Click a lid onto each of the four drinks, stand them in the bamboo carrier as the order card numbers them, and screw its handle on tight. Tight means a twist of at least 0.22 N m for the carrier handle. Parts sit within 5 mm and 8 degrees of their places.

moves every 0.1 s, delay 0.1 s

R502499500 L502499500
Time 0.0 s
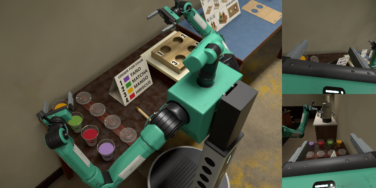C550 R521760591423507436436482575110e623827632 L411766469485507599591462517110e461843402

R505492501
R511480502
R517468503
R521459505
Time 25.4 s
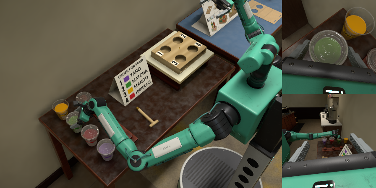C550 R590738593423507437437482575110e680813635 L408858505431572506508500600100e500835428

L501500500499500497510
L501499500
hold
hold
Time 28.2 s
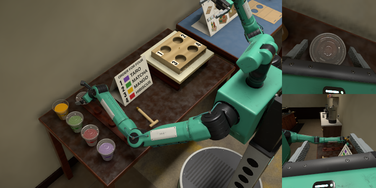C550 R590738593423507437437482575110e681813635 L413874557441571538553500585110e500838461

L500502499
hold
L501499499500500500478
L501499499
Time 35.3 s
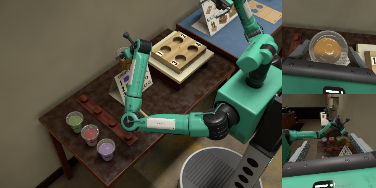C550 R590738593423507437437482575110e681812635 L485795575455571554577500564100e493812474

L550499521500504500500e504486523
L550498521500504500500e506486526
L551499521500505500500e507485526
L550501521500505500500e509488527
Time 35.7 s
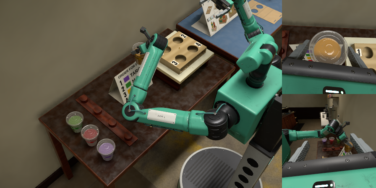C550 R590738593423507437437482575110e681813635 L507795585458571557580500559100e495806485

L549503520500504500500e509484526
L549506520500504500500e511486527
L549508520500504500500
L549511520500504500500
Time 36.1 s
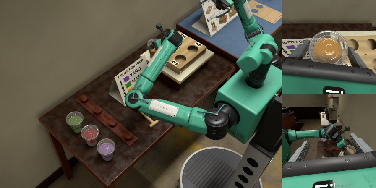C550 R590738593423507437437482575110e681813635 L526798593461571559584501555100e498801494

L548511520501504500500e517490528
L548512520501504500500e517489526
L547511519500504500500
L547512519500504499500
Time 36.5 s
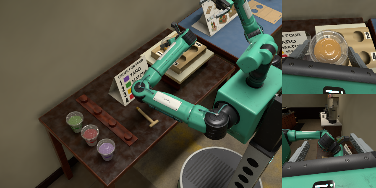C550 R590738593423507437437482575110e681812635 L549804604465571561587501549100e509798511

L541510516500503499500
L531507512500503500500
L517503505
hold
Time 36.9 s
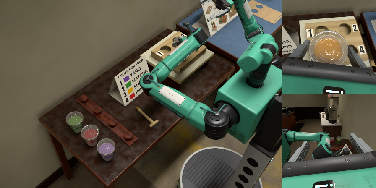C550 R590738593423507437437482575110e681812635 L564808611468571562589500546100e516799518

hold
hold
hold
hold
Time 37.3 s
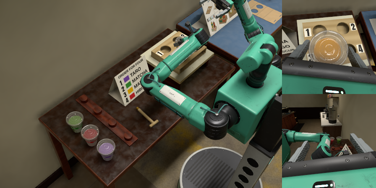C550 R590738593423507437437482575110e680812635 L565809611468571563589500545100e517799519

hold
L499498498501500500500
hold
hold
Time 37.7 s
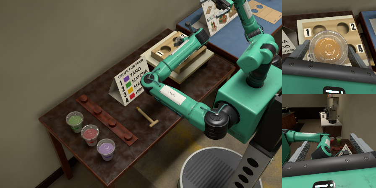C550 R590738593423507437437482575110e681812635 L565809611468571563589500545100e516799519

hold
L500510495
L500523493
L499529494
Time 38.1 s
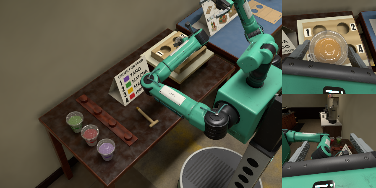C550 R590738593423507437437482575110e681812635 L565810611468571563589500545100e516800518

L500529497
L500523498
L501515498
L501510498
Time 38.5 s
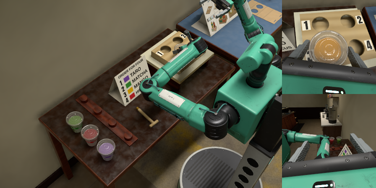C550 R590738593423507437437482575110e681812635 L565824610468571563589500545100e515808516

L500508498
L500504498
L501500498
hold
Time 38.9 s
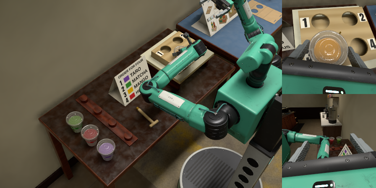C550 R590738593423507437437482575110e681812635 L565827610468570563589500545100e515810515

hold
L500498498500500500500
hold
hold
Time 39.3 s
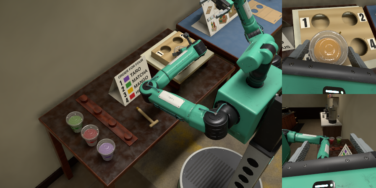C550 R590738593423507437437482575110e681812635 L565827610468570564589500545100e515810515

hold
L500499499500500500510
hold
hold
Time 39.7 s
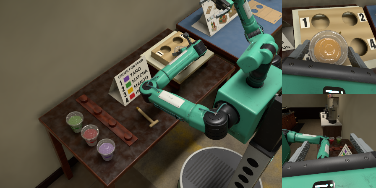C550 R590738593423507437437482575110e681812635 L565827610468570564589500545101e515810515

hold
L500494498
L501481498
L497471492500499500500
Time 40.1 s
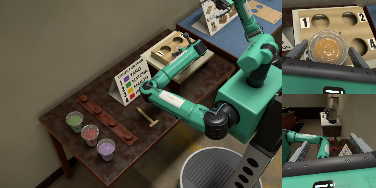C550 R590738593423507437437482575110e680812635 L565826610468570563589500545110e515809515

L487471479499498500500e487480491
L477477467499496500500e475474478
L469488458500495499500e472485468
L466497454500494499500e473499463
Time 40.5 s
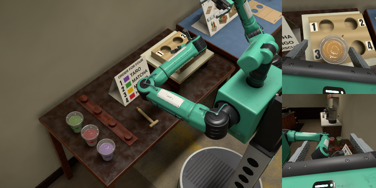C550 R590738593423507437437482575110e680812635 L560815602466571562588500548110e509800511

L466502454499494500500e475504461
L467505454499494500500e477507459
L467507454499494500500e478509455
L466511454499494500500e480509452
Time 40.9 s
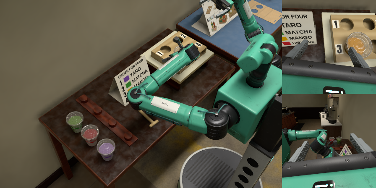C550 R590738593423507437437482575110e681812635 L545815583461571559583500555110e498801494

L466512454500493500500e481507448
L467512454500493499500
L467511455499494499500
L467511455499494500500
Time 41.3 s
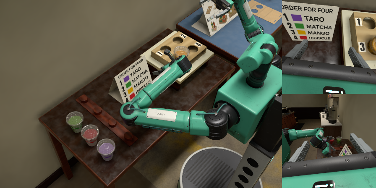C550 R590738593423507437437482575110e681812635 L531820563457571555578499563110e490804471

L467511455499494500500
L467512454499494500500
L467511455500494500500
L468511455500494500500e506494435
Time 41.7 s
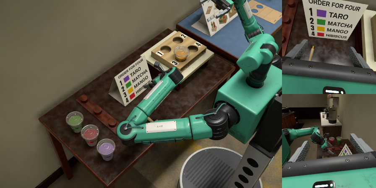C550 R590738593423507437437482575110e681813635 L517825544452572550572500569110e488806445

L468511455499494500500e510494436
L468511455499494500500e515495437
L468511455500494499500
L468511455500494500500
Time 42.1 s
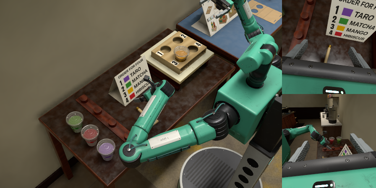C550 R590738593423507437437482575110e681813635 L502830525448573545566500575110e493804416

L468511455500494500500
L468511456499494500500
L468511456499494500500
L468511456500494500500
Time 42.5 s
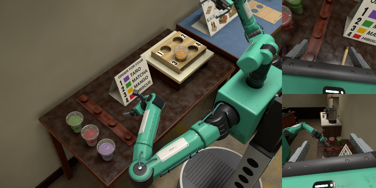C550 R590738593423507437437482575110e681813635 L488835505445573540559500581110e504796391

L468510455500494500500
L468510455500494499500
L469511455500495499500
L469511455499495500500
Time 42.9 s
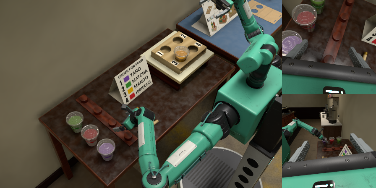C550 R590738593423507437437482575110e680813635 L474840486442574535551499586110e518785375

L469510456499494500500e520487484
L470510459500494500500
L475509465500495500500
L483507473499497500500
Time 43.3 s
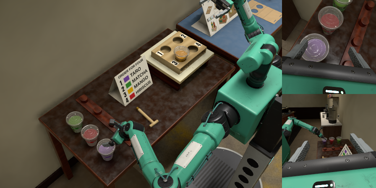C550 R590737593423507437437482575110e681813635 L460845467440574530544499590110e527778368

L492502487
L499499497500499500500
hold
hold
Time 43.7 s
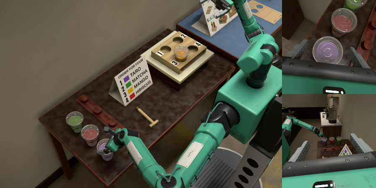C550 R589738593423507437437482575110e681813635 L455847460439574528541500591110e529776366

L501499500
hold
hold
L502499501
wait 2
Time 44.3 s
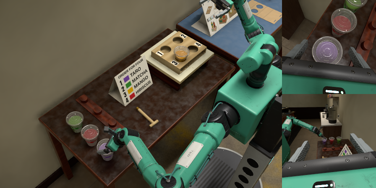C550 R589738593423507437437482575110e681813635 L455847460439574528541500591110e529776366

hold
L501511499
L500522499
L500525500
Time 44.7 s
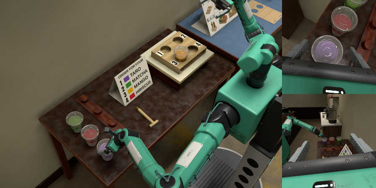C550 R590738593423507437437482575110e681813635 L456851460439574528541500591110e529776367

L500520500
L501511500
hold
hold
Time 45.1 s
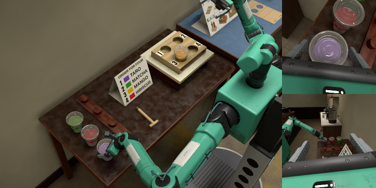C550 R589738593423507437437482575110e681813635 L455858460439574528541500591110e526778369

L502499499500500500482
hold
hold
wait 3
L505488507
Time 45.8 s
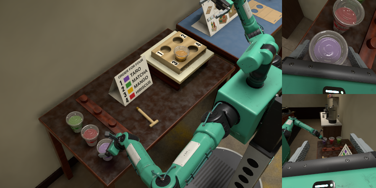C550 R589738593423507437437482575110e681813635 L455858460439574528541500591100e526778369

L510476516500502500500
L515469529500503501500
L520469537500504501500
L523472543500504500500
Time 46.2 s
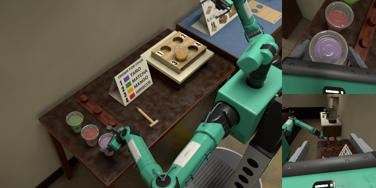C550 R589737593423507437437482575110e681813635 L460849469440574529544500590100e523780370

L525477545500504500500
L525479546501505501500
L525480546501505501500
L525480546500504500500
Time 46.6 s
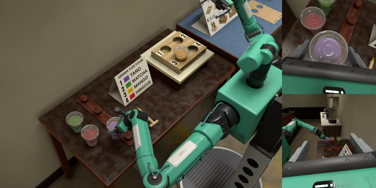C550 R589738593423507437437482575110e681813635 L469841486442574533549500587100e515787377

L525481546500504500500
L525481546501505500500
L525480546501505500500e472518548
L526480546500505500500e473516554
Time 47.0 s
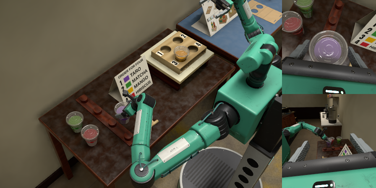C550 R589738593423507437437482575110e681812635 L479833507444575536555500584100e502797394

L526480546500505500500e476513557
L525481545501504500500e480509558
L525481545501504501500e483506559
L525481545500505501500e487504561
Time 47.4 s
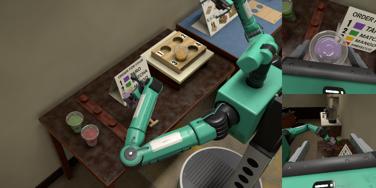C550 R589738593423507437437482575110e681813635 L489825527447575540560500580100e492802418

L525480545501505500500e491500559
L525480545501505500500
L525480545501505500500
L525481545500504500500
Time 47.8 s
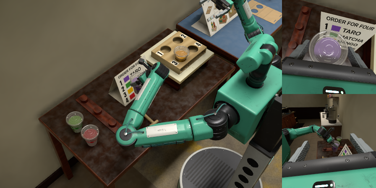C550 R590738593423507437437482575110e681813635 L500817547450574544566500575100e487802444

L525481544500504500500
L525480544501505500500
L525480544501505500500
L525480544501505501500
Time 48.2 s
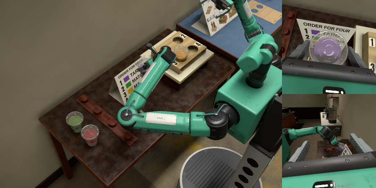C550 R590738593423507437437482575110e681812635 L510809567453575547571500571100e489799468

L525481545501505500500
L525482545501505500500
L525485545500505500500
L526491545500504500500
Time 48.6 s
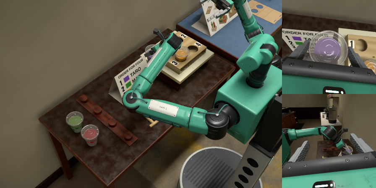C550 R590738593423507437437482575110e681812635 L521802588456574550575500566100e495794489

L526497546501505500500
L525505545501505500500
L524511544501505500500
L524515544501505500500
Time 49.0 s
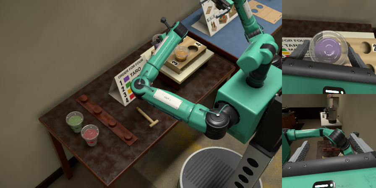C550 R590738593423507437437482575110e681812635 L532801609460575553580500560100e505791507

L523517542501504500500
L520516536501504500500
L515512527501503500500
L507506514
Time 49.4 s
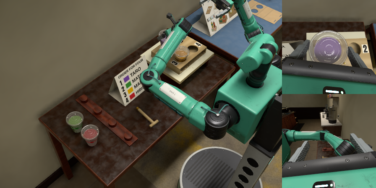C550 R590738593423507437437482575110e681812635 L542808628463575556583500555100e516793520

hold
hold
L500498497
hold
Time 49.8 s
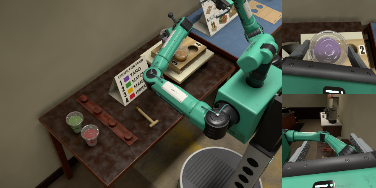C550 R590738593423507437437482575110e680812635 L543810632464574556584500554100e519793522

hold
L500498498
L499498497
hold
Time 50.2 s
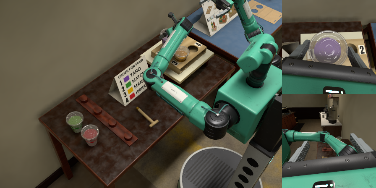C550 R590738593423507437437482575110e681812635 L544810632464574556584500554100e519793522

hold
hold
L498509498
L497520498
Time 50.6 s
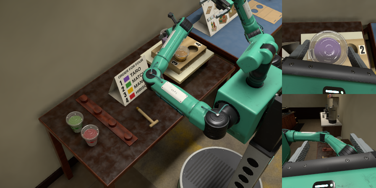C550 R590738593423507437437482575110e681812635 L543811631464574556584500554100e519794522

L497526498
L499525498
L500519498
L500512498
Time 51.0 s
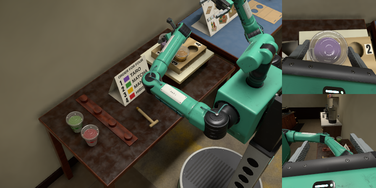C550 R590738593423507437437482575110e681812635 L542821631464574556584500554100e518799520

L500508498
L501507498
L501504498
hold
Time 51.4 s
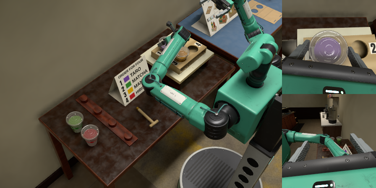C550 R590738593423507437437482575110e681812635 L542826631464574556584500554100e518802520

hold
L500498498
hold
hold
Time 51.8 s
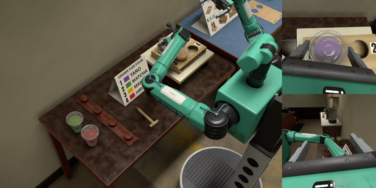C550 R590738593423507437437482575110e681812635 L542827631464574556584500554100e518802520

hold
hold
hold
L500498498500500500510
